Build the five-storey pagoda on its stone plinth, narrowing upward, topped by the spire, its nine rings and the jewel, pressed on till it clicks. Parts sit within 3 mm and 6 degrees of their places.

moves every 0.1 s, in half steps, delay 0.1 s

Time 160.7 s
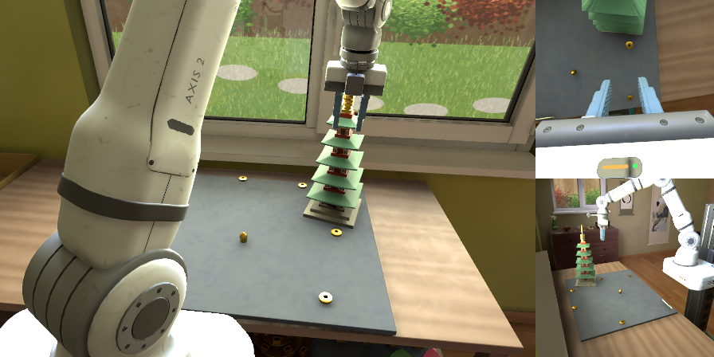C531 R542580419500600506599501484036e493481347

R485586428504474502500
R485586428503474500500
R485588428503476500500
R483588430504476499500
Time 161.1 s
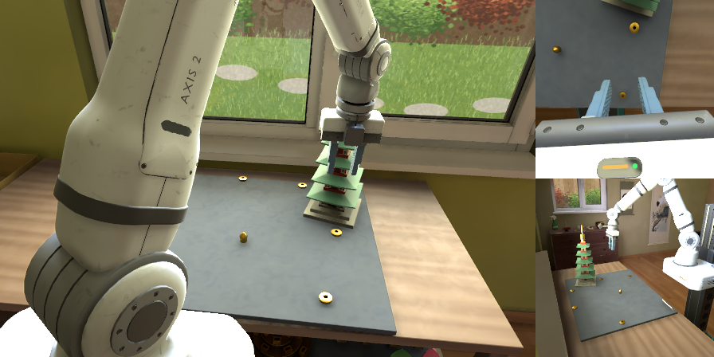C531 R539598404497600509600502502036e494480343

R484588431504476499500
R484588431504474499500
R486590433503474500500
R487590434503476500500
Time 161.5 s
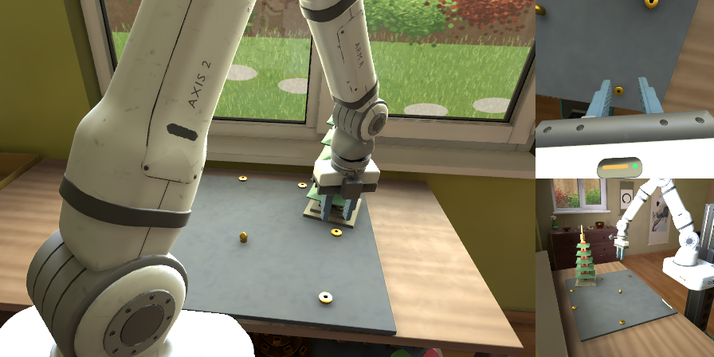C531 R536615391496599511598502519036e498481343

R487592437504476499500
R487592440504474499500
R488586450503476500500
R490576461503480500500
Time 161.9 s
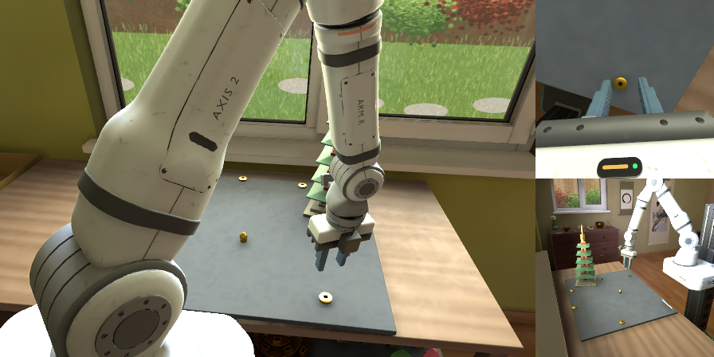C531 R533634378494599513593501535036e509488346

R494556476501488499500
R498534489501492499500
R499516499
hold
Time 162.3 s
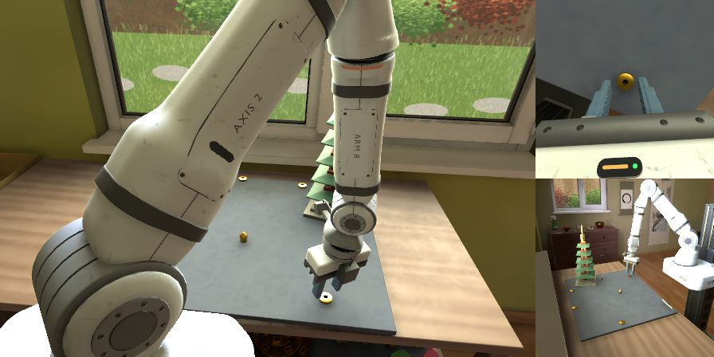C531 R532645373493599514590500543036e518496350

hold
hold
R500510500
R500522500
R500526500
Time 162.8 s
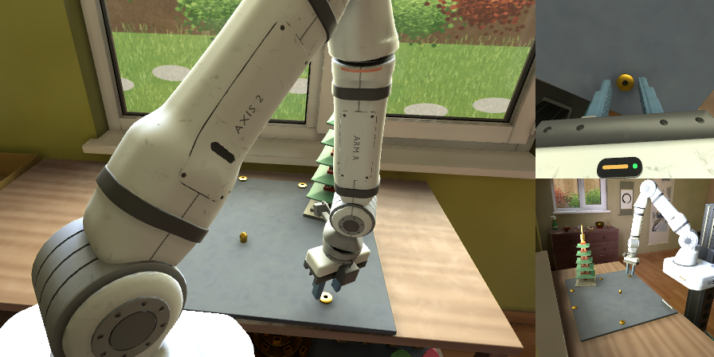C531 R532646374493599514590500543036e520498351

R500518500
R501510499
hold
hold
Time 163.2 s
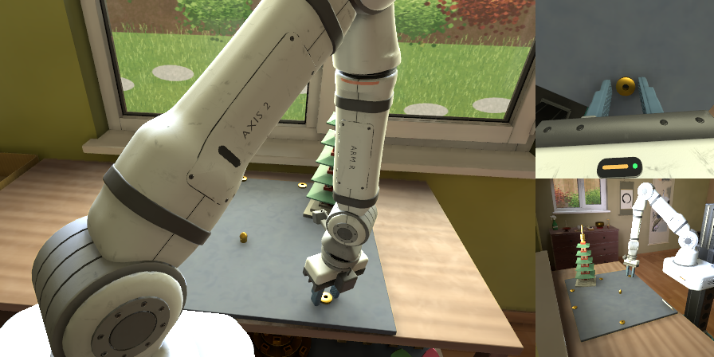C531 R532650373493599514590500543036e522500353

R500498500500500500486
hold
hold
hold
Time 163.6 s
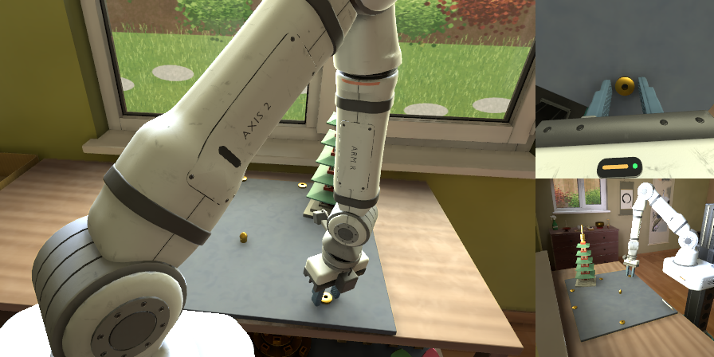C531 R532650373493599514590500543031e522500352

hold
hold
R500500500500500500494
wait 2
R500484500
R500464503
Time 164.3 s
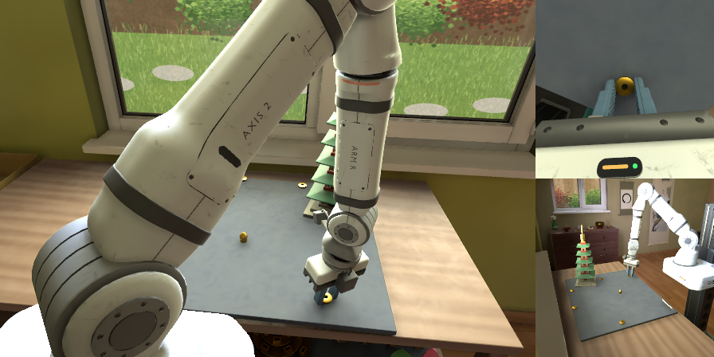C531 R533649374493599514590500543025e521499352

R499434508500502500500
R502412514500504500500
R504398523500506500500
R507396532500506500500
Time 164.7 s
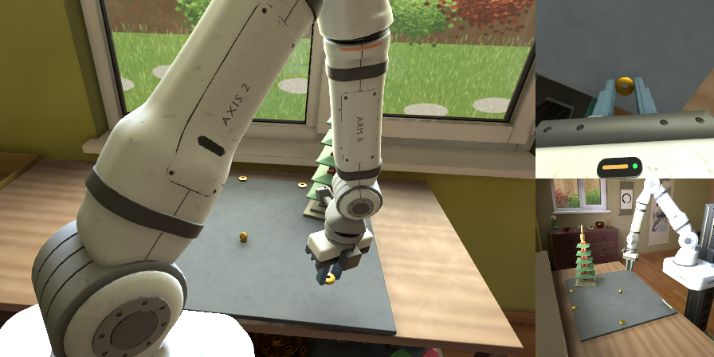C531 R533632377493599515591500541025e509487345

R510400542
R511402549499504501500
R511404555499506501500
R512406556500506500500
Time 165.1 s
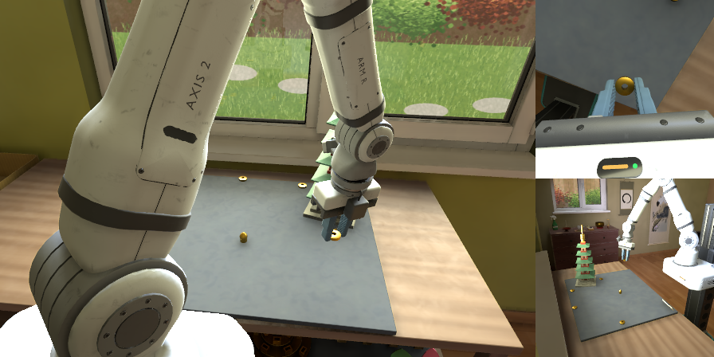C531 R535611386494599514593500538025e497479338

R513408560501506501500
R514410565501506501500
R514414567500504500500
R514416567500504500500
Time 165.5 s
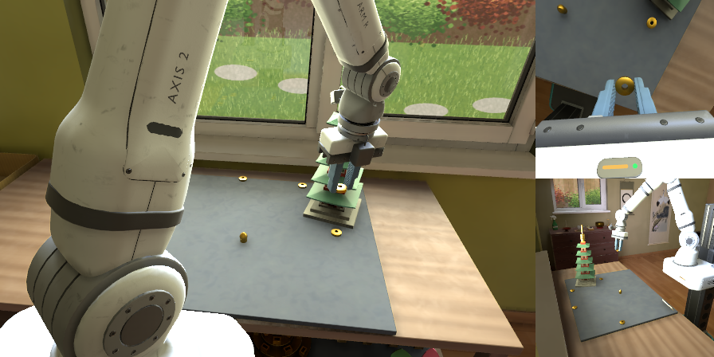C531 R538592400494599514594500534025e491477336

R516416569500504500500
R515418572503506500500
R515420575
R517422576500504500500
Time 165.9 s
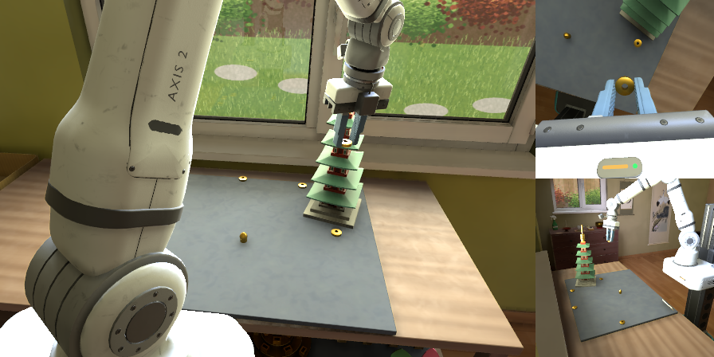C531 R541574415495599515595500531025e490477339

R518424578500504500500
R518426580500506500500
R518426580
R517430583500504500500
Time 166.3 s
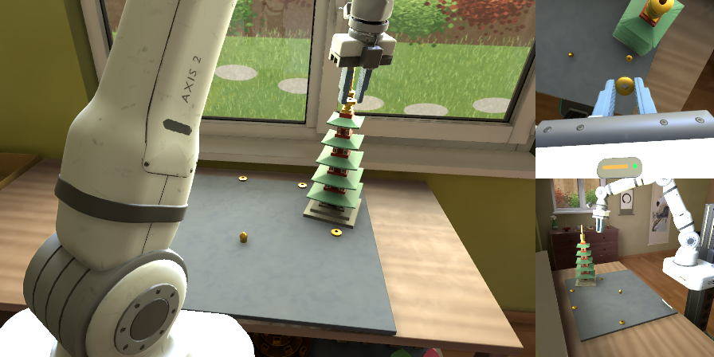C531 R544560429495599514596500528025e493480345

R517434586503506500500
R519442585503506500500
R517458576
R514476565500502500500
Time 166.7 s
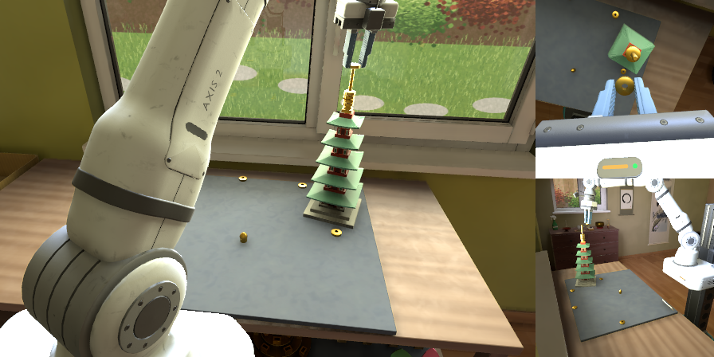C531 R548547449496599515597500525025e500492361

R509498540500502500500
R503512519
R501510504
hold
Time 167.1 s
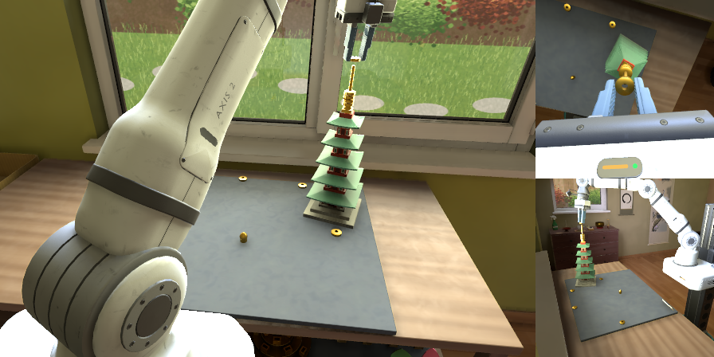C531 R549547454496599515597500524025e502497366

hold
hold
R500502500
R500506500
R500510500
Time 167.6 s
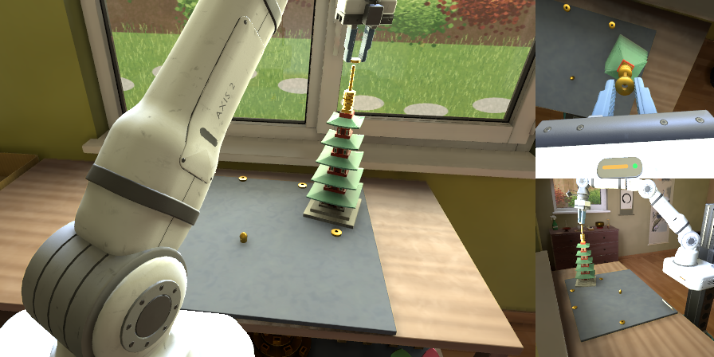C531 R549548454496599515597500524025e502497366

R499510499
R500510497
R500512500
R500526500
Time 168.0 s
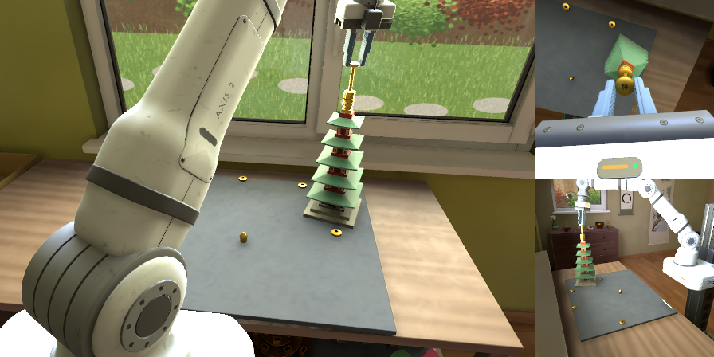C531 R549551454496599515597500524025e502497366

R500544500
R499552499
R500552500
R500540500
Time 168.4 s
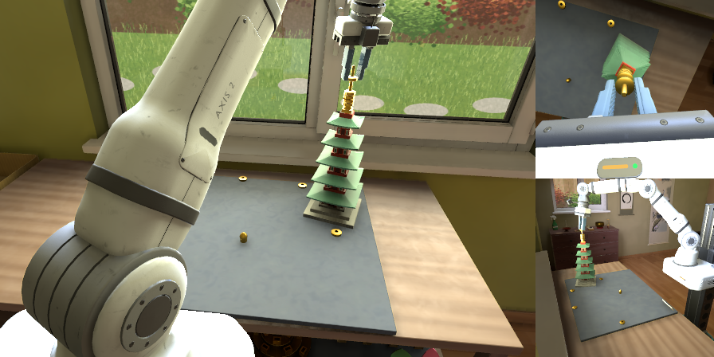C531 R549561454496599515597500524025e502497366

R500526500
R500510497
hold
R500500500
